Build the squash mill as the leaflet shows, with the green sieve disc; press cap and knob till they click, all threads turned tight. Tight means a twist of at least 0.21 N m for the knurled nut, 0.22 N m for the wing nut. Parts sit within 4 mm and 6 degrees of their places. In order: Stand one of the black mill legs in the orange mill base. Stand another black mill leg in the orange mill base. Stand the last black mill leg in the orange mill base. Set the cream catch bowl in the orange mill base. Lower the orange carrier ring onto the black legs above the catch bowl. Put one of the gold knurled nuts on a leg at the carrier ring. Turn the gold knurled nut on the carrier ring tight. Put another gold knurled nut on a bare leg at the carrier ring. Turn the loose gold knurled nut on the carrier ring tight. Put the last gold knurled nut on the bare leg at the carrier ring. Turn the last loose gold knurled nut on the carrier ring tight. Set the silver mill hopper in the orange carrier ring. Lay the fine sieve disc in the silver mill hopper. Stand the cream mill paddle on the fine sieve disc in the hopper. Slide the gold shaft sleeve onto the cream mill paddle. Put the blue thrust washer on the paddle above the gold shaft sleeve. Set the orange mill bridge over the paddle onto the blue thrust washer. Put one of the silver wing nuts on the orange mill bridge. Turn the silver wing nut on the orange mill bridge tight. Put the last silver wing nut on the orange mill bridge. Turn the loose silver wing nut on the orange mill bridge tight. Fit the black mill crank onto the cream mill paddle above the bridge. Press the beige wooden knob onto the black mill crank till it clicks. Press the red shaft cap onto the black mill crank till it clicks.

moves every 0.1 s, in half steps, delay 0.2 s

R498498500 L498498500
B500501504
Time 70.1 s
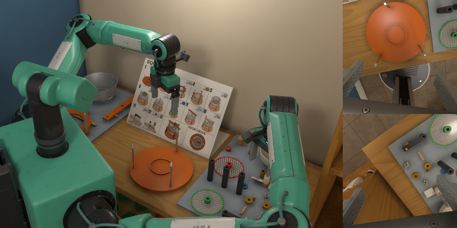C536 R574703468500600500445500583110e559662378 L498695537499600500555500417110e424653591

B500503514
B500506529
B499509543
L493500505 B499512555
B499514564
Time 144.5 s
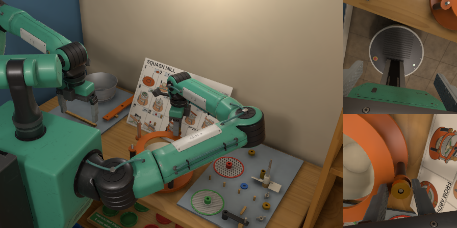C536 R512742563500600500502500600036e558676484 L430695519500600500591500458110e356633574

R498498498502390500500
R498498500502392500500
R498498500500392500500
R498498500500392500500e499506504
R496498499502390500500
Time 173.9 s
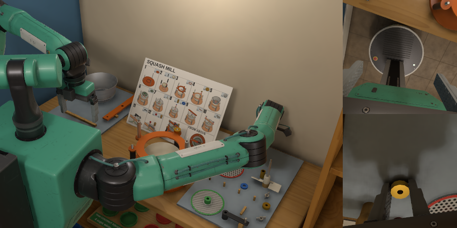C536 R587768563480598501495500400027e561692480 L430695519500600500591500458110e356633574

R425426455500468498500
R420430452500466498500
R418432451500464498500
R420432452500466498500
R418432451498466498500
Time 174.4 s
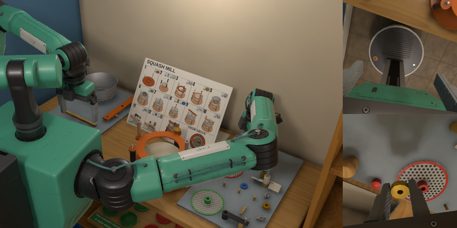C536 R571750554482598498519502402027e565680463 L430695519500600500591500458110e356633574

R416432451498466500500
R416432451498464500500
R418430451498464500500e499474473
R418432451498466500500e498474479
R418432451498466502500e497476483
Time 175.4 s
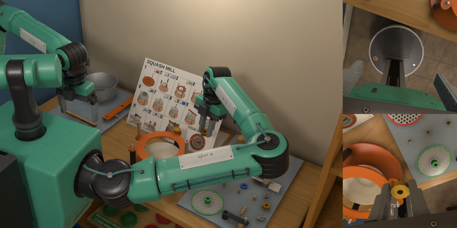C536 R533719531488599489568500427027e565670448 L430695519500600500591500458110e356633574

R452486472498478502500
R447494469498476502500
R441500466498474502500e497490507
R440514464498474502500
R445530467498478502500
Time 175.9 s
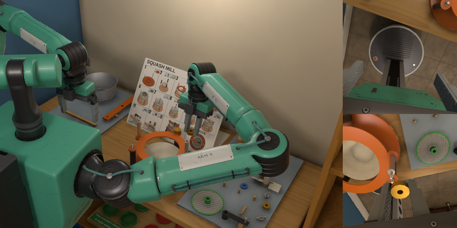C536 R519714523490598485583500444027e565667448 L430695519500600500591500458110e356633574

R450546472500480502500
R458554476500482502500
R473548483
R485536491500496500500
R494518497
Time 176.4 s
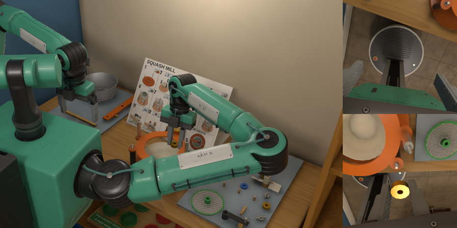C536 R507723516492598482592500460027e565669450 L430695519500600500591500458110e356633574

R496504499500500500500
hold
hold
R498514500
R498532500e501506506
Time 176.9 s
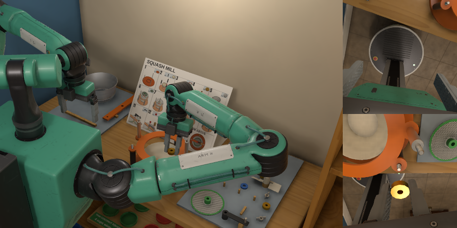C536 R506728515492598482592500461027e565671451 L430695519500600500591500458110e356633574

R498542500
R498538502
R496528499
R496518499
R498512498
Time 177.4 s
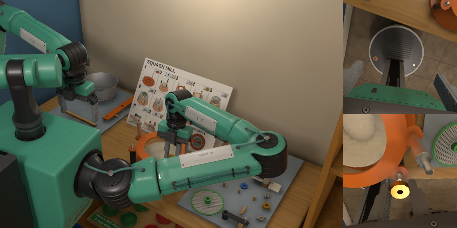C536 R506736516492598482592500461027e566673452 L430695519500600500591500458110e356633574

R498510498
R498508500
R496510499
R496512499
R496512497
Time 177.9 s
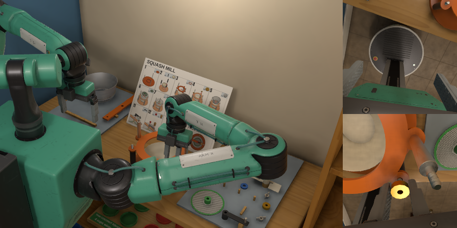C536 R506740516492598482592500461027e566675453 L430695519500600500591500458110e356633574

R498506498
hold
hold
R496500497500500500517
hold
hold
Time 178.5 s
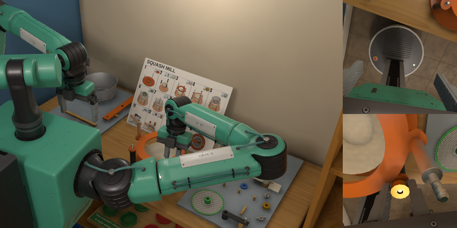C536 R506742516492598482592500461027e566676453 L430695519500600500591500458110e356633574

R498498500
R498498500507500497500
R498496500516500493500
R496496499522500490500
R496496497525500488500
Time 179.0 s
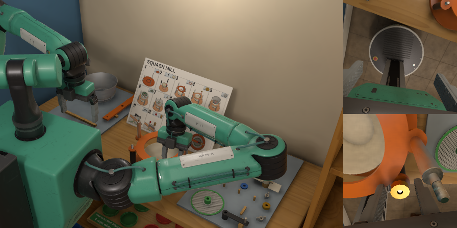C536 R506742515493599485592500461044e566676451 L430695519500600500591500458110e356633574

R496496497520500492500
R498496500511500496500
hold
hold
hold
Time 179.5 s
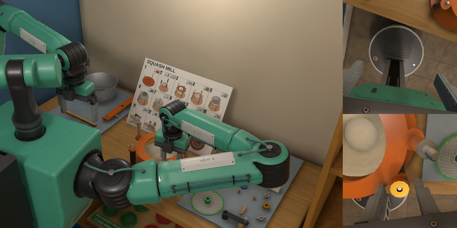C536 R506742515500600500592500461044e567677447 L430695519500600500591500458110e356633574

hold
hold
R498500498
hold
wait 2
R496498497500454500500e500494500
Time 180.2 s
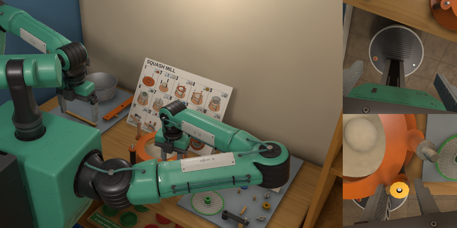C536 R506742515500600500592500461044e567677446 L430695519500600500591500458110e356633575

R496498497500408500500
R498498500500386500500
R498498500500384500500e502504502
R498498500502384500500
R496498499502382500500e500500502
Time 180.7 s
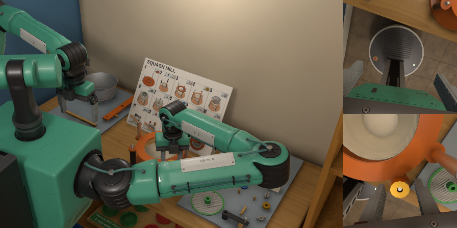C536 R506742515500600499598500521044e567677447 L430695519500600500591500458110e356633574

R496498497500384500500
R498498500500384500500
R498498500500384500500e502504502
R498498500500384500500
R496498497500384500500
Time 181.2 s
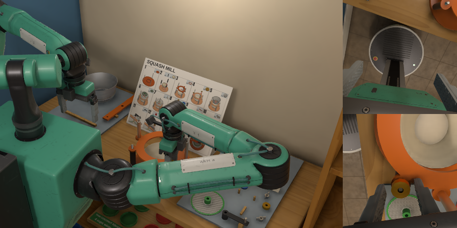C536 R506742515500600500521500598044e567678447 L430695519500600500591500458110e356633574

R496500497500384500500e499502504
R498498500500384500500
R498498500500386500500
R498498500500384500500e499500504
R498498500500384500500
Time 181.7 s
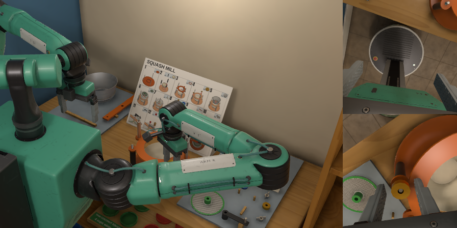C536 R506742515501600500426501568044e567679447 L430695519500600500591500458110e356633574

R496498499500384500500
R496498497500384500500
R498498498500386502500e500502500
R498498500500392500500
R498498500500430500500
